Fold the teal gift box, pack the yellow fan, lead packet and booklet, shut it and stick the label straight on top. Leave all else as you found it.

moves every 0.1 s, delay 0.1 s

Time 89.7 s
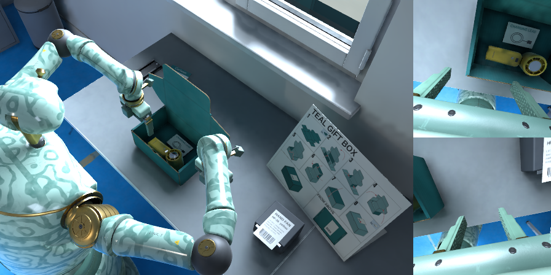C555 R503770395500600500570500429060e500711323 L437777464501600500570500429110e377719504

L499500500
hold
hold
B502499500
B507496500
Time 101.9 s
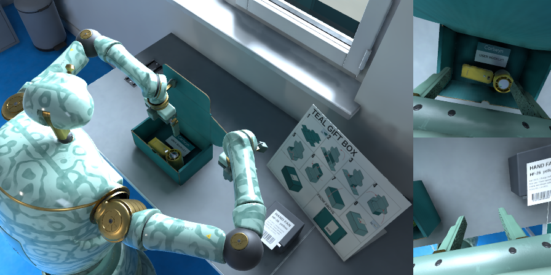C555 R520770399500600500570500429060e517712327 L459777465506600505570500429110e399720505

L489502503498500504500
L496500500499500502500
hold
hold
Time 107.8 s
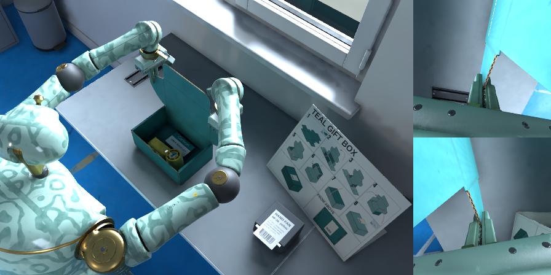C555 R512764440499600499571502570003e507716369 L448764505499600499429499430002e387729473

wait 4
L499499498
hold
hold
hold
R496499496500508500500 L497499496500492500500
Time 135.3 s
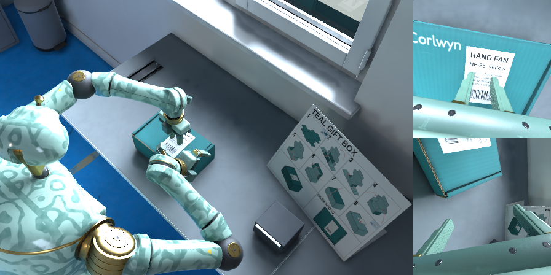C555 R492776414543580542557440556110e510762342 L470788455500600500570500429030e398727464

R510493487491501508500 L479495480
R505497495496501504500 L483507485
L492515493
L498512498
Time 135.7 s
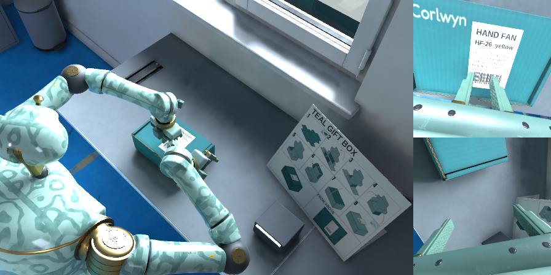C555 R496774410534588533563453561110e514754337 L463788449500600500570500429030e394724468

L500503499
L500493500
L500483500
L500483499
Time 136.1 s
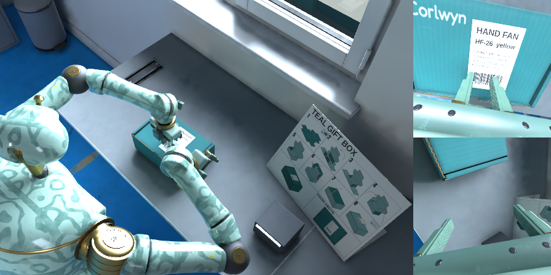C555 R496774410534588533563453561110e514754337 L463787449500600500571500429030e394725468

hold
hold
hold
L495486502501499500540
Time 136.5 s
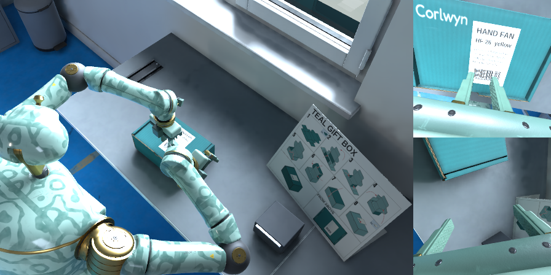C555 R496774410534588533563453561110e514754337 L463784449500600500571500429030e394722468

L488472505501497500540
L478464513500496500540
L469465520500497500540
L461473528500498500540
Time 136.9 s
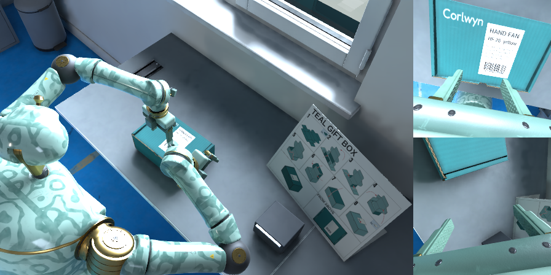C555 R496774410534588533563453561110e514754337 L457773452501600500573500432084e389716470

L455483533
L453490535
L453491536
L453491536
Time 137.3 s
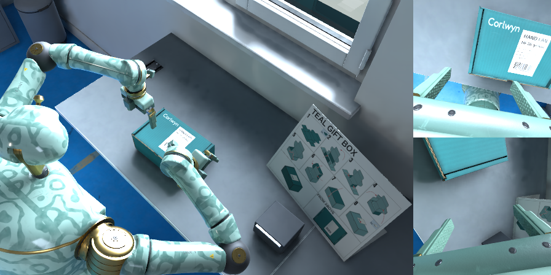C555 R496774410534588533563453561110e514754337 L439766466501600500574499433110e370711479

L453492535
L457493532
L463494528
L473495520
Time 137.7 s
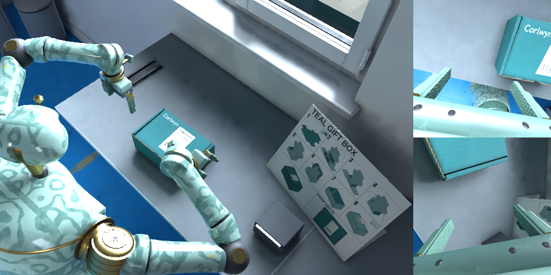C555 R496774410534588533563453561110e514754337 L420763479501600500574499433110e350711483

L483497512
L492499506
hold
hold
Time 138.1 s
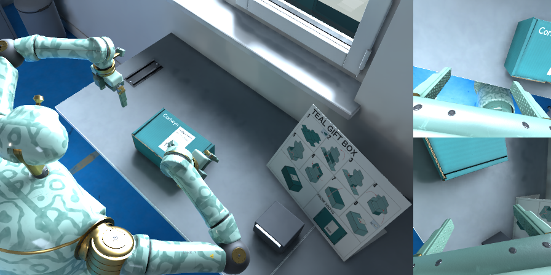C555 R496774410534588533563453561110e514754337 L414762484501600500574500433110e342711483

hold
hold
hold
hold
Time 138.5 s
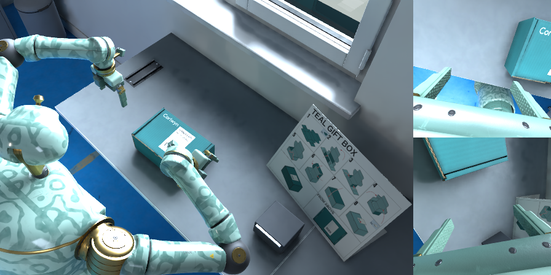C555 R496774410534588533563453561110e514754337 L414762484500600500574500433110e342711483

hold
hold
hold
hold
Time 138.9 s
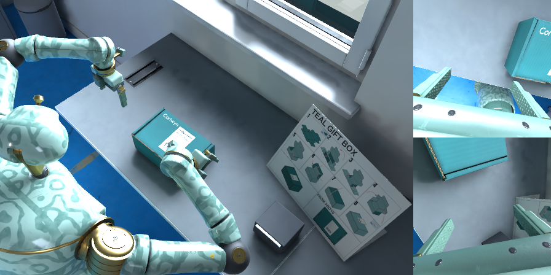C555 R496774410534588533563453561110e514754337 L414762484500600500574500433110e342711483

done
